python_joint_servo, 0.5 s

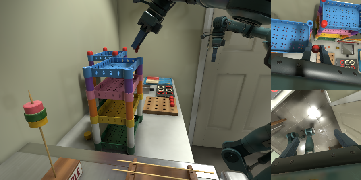R joints 111 72 -96 126 -76 98 -126, 347 -288 233, 0 0 -100, 0 -100 0, 110. L joints 110 38 -91 81 -104 83 54, 628 231 344, 56 10 -82, 17 -98 0, 24. Torso joints 340. Base. Camera 348 751 379, 45 -82 -36, -88 -48 -2
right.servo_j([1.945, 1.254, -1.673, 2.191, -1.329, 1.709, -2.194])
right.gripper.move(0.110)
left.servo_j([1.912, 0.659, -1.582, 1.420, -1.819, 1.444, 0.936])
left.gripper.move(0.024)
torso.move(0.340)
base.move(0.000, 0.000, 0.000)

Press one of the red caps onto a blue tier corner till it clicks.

right.servo_j([1.944, 1.255, -1.674, 2.191, -1.330, 1.708, -2.194])
left.servo_j([1.886, 0.598, -1.592, 1.098, -1.794, 1.349, 0.684])
left.gripper.move(0.000)
